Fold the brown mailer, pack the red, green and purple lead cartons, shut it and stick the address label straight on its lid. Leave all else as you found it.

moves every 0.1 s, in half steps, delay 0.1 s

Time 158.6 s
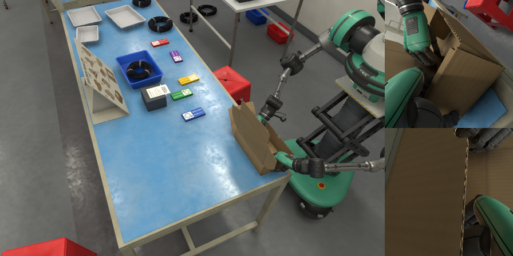C549 R568754453438579505489497401000t513541624i517553624m503552625r488550621l473550609e636713550 L591751409454589496534514407004t516461623i521443624m504442623r487436621l473440609e700707394

L490512516478494522500m500504498r500503499l500501500
L493514517481496525500t502470484i499510496
L493518517484500528500t502470485i499509497
L494522515486500530500t503471485i499512495m500504498l500501500
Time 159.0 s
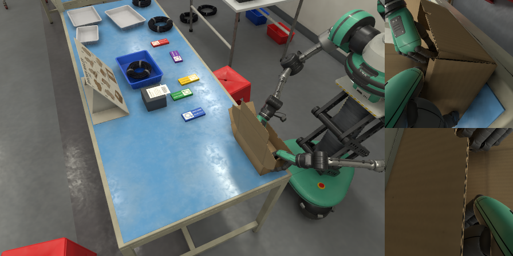C549 R567754453438579505489498401000t513541624i517553624m503552625r488550621l473549609e636713550 L590752409442579479538503407004t516462623i521444623m504442623r487440620l473441609e707709392

L494520515490502520500r500501500
L494522513495502510500
L494524513498504507500
hold
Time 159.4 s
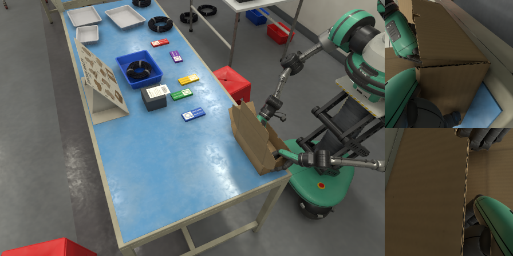C549 R568754454438579505489497401000t513541624i517553624m503552625r488550621l473549609e636713549 L590751409434570474538502408004t518463623i520445623m504444622r487441620l473442609e711710393

Lr500501500
hold
L494526513495504512500
L494528513494504515500
L495530512r500501500
